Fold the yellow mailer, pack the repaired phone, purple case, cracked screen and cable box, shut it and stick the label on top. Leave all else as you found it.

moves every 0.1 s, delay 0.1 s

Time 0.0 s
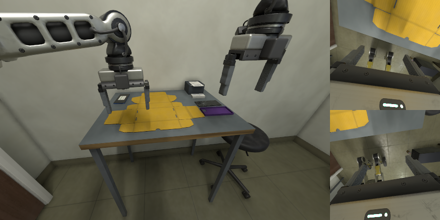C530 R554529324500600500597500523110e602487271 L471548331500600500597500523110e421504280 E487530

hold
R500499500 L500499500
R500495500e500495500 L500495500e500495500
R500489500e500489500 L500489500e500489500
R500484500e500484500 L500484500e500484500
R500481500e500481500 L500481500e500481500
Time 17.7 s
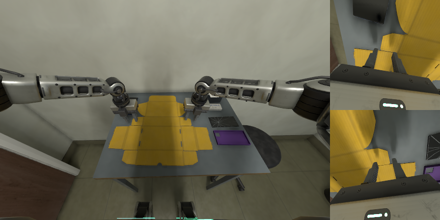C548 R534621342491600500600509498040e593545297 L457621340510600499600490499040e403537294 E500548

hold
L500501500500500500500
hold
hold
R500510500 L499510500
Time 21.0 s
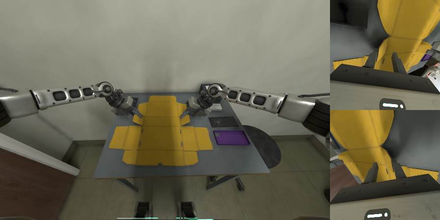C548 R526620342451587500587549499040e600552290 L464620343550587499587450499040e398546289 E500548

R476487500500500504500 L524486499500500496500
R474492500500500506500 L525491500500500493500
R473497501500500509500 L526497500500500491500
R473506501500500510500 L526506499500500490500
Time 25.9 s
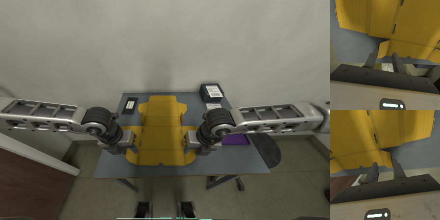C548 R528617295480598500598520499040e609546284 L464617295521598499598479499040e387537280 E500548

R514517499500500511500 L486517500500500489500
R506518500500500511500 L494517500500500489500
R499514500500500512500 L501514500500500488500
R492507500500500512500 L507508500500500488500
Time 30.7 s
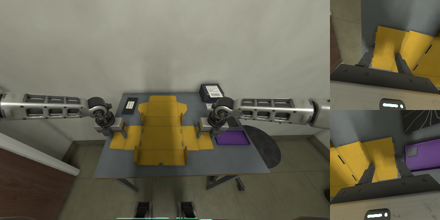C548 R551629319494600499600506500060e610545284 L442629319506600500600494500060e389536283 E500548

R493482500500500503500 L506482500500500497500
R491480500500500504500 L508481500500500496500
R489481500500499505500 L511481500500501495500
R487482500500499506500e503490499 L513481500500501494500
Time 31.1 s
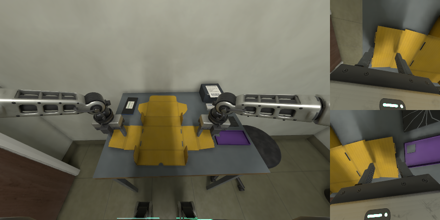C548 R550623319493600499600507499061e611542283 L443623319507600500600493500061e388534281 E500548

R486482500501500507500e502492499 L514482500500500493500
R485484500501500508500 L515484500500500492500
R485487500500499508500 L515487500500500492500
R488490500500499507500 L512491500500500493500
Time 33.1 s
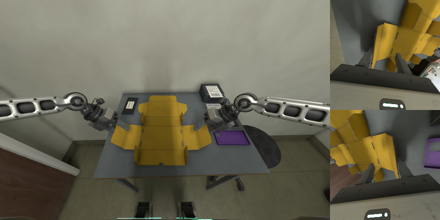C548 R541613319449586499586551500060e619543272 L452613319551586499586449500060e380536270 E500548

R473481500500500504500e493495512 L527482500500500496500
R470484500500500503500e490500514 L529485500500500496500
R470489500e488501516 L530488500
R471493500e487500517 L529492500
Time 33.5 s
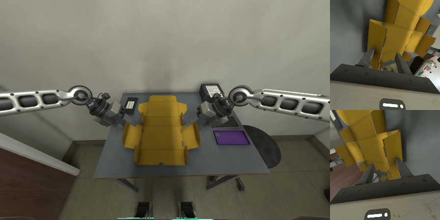C548 R530605319445584500584555500060e616542277 L463605319555583500583445500060e382535273 E500548

R473496500500500501500e486499517 L527496499
R476496500e487499515 L524496499500500500500
R485487500500500497500 L515488500500500504500
R494477501500500493500 L506478500500500508500
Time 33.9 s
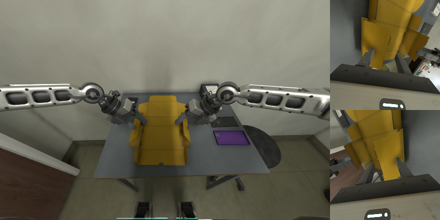C548 R518602319445583499583555500060e610541284 L475602319556583500583444500060e388534280 E500548

R497472500500500489500 L503473500500500510500
R497475500500500488500 L503475500500500511500
R498485500500500492500 L502485500500500508500
L501495500
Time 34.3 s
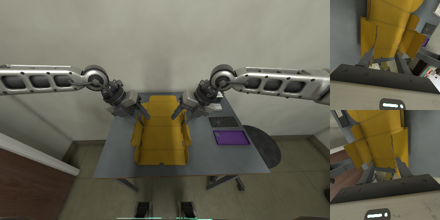C548 R516591319458591500591542500060e605534290 L477592319543590500590457500060e392526285 E500548

hold
hold
R499507501496512498518 L497504490500500502460
R498513501492523496500 L495509479500500505460e498494497
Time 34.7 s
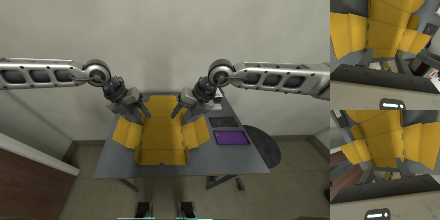C548 R516590319460592500592540500060e604532291 L477590319540592500592460500060e393524286 E500548

R497516501491527495500 L494512471500500507460
R498516501491528494500 L493514466500500508473
R498516500490528494500 L492516462500500509500
R498516500490528494500 L492518461500500510500
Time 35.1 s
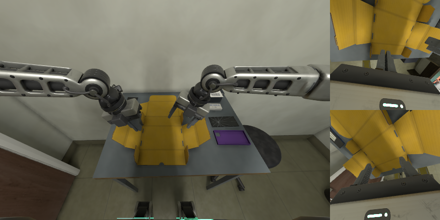C548 R515596319467594502586531460078e600533294 L475595307531595500595469500000e392522285 E500548

R498518500491528495500e487503508 L494521464500500511500
R498519500491528495500e489503507 L495524468500500512500
R498522501493529495500 L496527471500500513500
R498524500494529496500 L496529474500500513500
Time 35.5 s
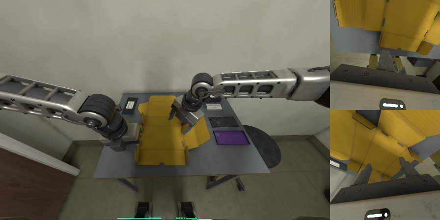C548 R514603319474597500567518428078e594535298 L472603293518598500598482500000e396524289 E500548

R498526500494529496500 L498529481500500510500
R499527500495529496500 L499529488499499506500
R499528500495529496500 L499528494
R498525500495526496500 L499525498
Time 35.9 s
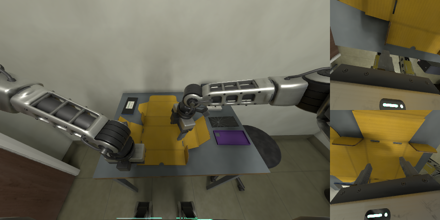C548 R513616319482598501525505403078e589541300 L471617282500600500600500500000e407532297 E500548

R499515500497516498500 L500515500
hold
R501500500500501500500
hold
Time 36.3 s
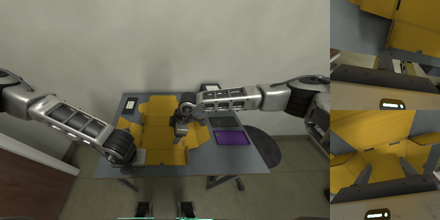C548 R513623319486599500500500400078e586545300 L471624282500600500600500501000e408537298 E500548

R499501500
R500508500 L500500501
R500516500 L500500502
R500517500 L500500503
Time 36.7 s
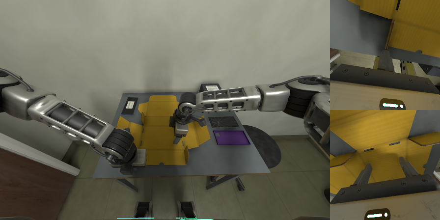C548 R513624319486599500500500400078e586546300 L471624282500600500600500501000e408537298 E500548

R500513500 L500500504
R500509500 L500500504
R500511500 L500500504e502497501
L500500504e502497501
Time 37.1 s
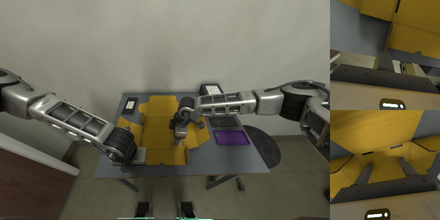C548 R513628320486599500500500400078e585548301 L471624284500600500600500501000e408537298 E500548

L500500504e500496501
L500498504e500497500
L500495505
L500492507
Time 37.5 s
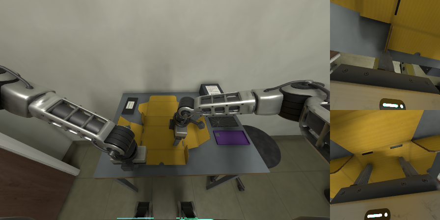C548 R513629320486599500500500400078e585548301 L471624285500600499600500501000e408535298 E500548

L500490510
L500488514
R500512499 L500487518
L500488521
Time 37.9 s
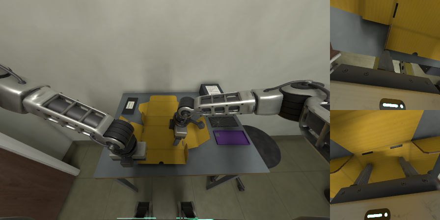C548 R513629320486599500500500400078e585548301 L471619287500600499600500500000e407532298 E500548

L500491525502500500500
L500494528
L500498529
L500503529
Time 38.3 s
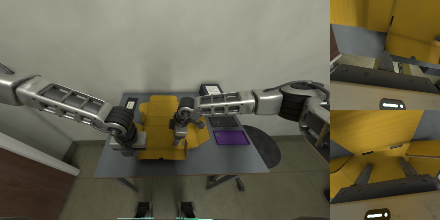C548 R512629320486599500499500400078e585549301 L471614294500600498600500500000e406528298 E500548

L499509526
L499512521
L499514515
L499513508
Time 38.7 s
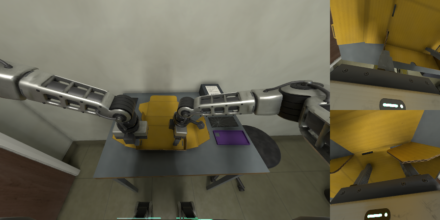C548 R512629320486599500499500400078e584549301 L471613304500600501600500501000e406527298 E500548

hold
hold
hold
L498501512501500500500
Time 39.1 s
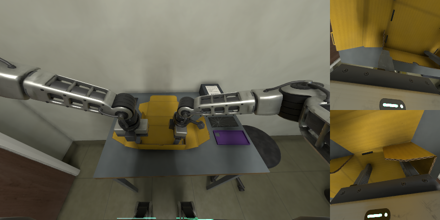C548 R512629320486599500499500400078e585549301 L471613306500600501600500500000e407527298 E500548

L498491524503500500500
L499485534504500500500e502488500
L500484538504500500500
L501491545
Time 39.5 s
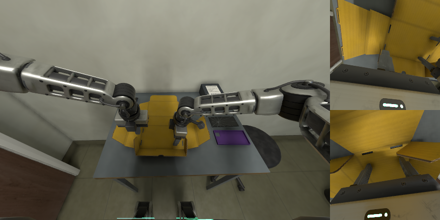C548 R513628320486599500499500400078e585548301 L471608316500600506600500500000e407524297 E500548

L500497551
L500501554
L500502555
L500503554
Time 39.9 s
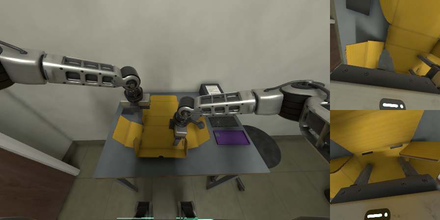C548 R513628320486599500499500400078e585548301 L471607338500600506600500500000e412525300 E500548

L500507550
L500520534
L500532516
L500537505e510518502
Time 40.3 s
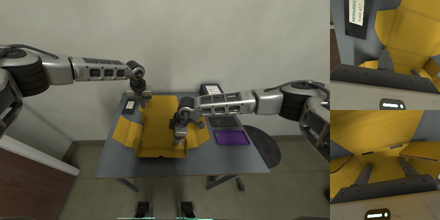C548 R512628320486599500499500400078e585548301 L471613356500600506600500500000e422531305 E500548

L499534501e506515500
L500521500
hold
hold
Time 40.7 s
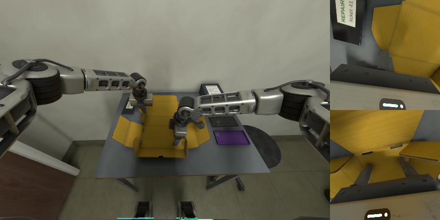C548 R513628320486599500499500400078e585548301 L471624356500600507600500500000e426538305 E500548

hold
L500501499500501500500
L501501497
L500501497500501500500
L500501496
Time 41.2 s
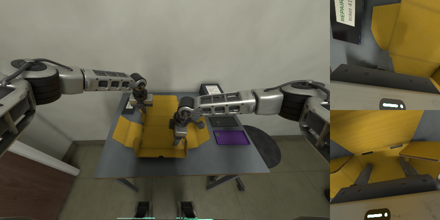C548 R512628320486599500499500400078e585548301 L471623355500600507600500500000e425538305 E500548

L500499495
L500498493
L500495492
L500493490
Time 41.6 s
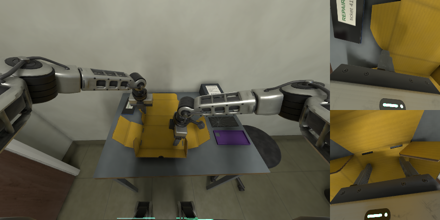C548 R512628320486599500500500400078e585548301 L471622354500600509600500499000e424536305 E500548

L500491486499500500500
L500490483501500500500
L499491480504500500500
L500493477506500500500
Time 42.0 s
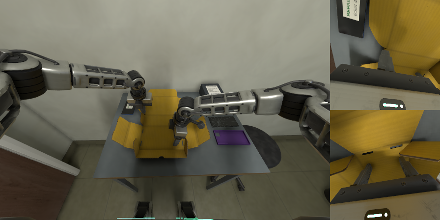C548 R512628320486599500501500400078e585548301 L471617351500599511600500499000e420532304 E500548

L499497475506500500500
L499501474506500500500
L499505474506500500500
L499509475505500500500
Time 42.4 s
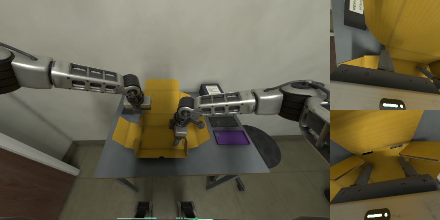C548 R512628320486599500501500400078e585548301 L471612343500597525600500499000e413527301 E500548

L499513479504500500500
L499514484503500500500e500504500
L499514490
hold
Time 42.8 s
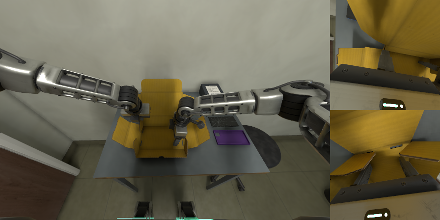C548 R512629320486599500501500400078e585549301 L471612335500594535600500499000e410525300 E500548

hold
hold
R502495496
R503478492500502500500e508485500
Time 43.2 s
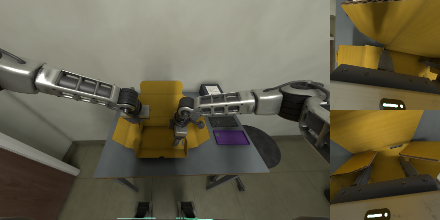C548 R512629320486599500501500400078e585549301 L471612334500594535600500499000e410525300 E500548

R503467485502502499500
R505469475502501497500
R508475469503501496500
R512481470503501495500
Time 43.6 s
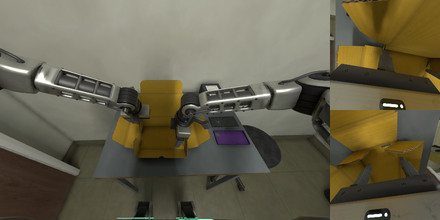C548 R514617312488599502499502400078e589541301 L471612334500594535600500499000e410525299 E500548

R520491482503500496500
R525499497502500499500
R518504506501500500500
R506504511501500500500
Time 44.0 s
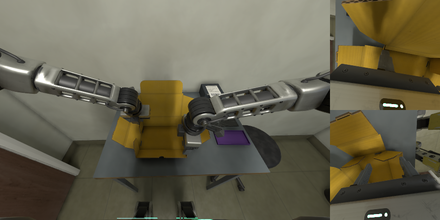C548 R521612304493600507498507400078e596538297 L471612334500594535600500499000e410525299 E500548

R499502515
R499500520
R500502523
R501505523
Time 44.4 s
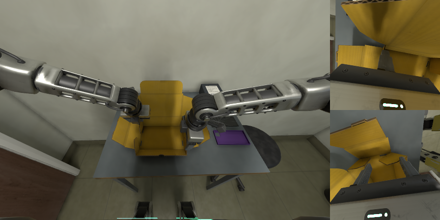C548 R524612308492599507499507400078e597537297 L471612334500594535600500499000e410525299 E500548

R501509522e493499504
R501512520500500499500e494500504
R500514513497500499500
R500515506495500499500
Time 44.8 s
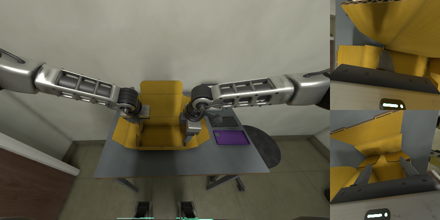C548 R524612318492599506498506400078e595536298 L471612334500594535600500499000e410525300 E500548

R500514502496499500500
R500515502497500500500
hold
hold
